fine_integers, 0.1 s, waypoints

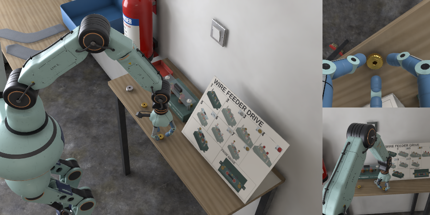R 438 -227 31, 0 0 -100, 87 50 0, 36, tips 0 -26 147, 23 13 146, -23 13 146. Base. Camera -75 -1178 1361, 32 60 -73, 88 -47 1
43805,-22701,3117,15745,27144,-38,3633,0,-2610,14674,2277,1300,14638,-2281,1284,14616,0,0,0

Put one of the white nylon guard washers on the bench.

45953,-21971,5138,15609,27242,-98,3671,0,-2605,14674,2324,1346,14638,-2334,1322,14615,-40,12,0
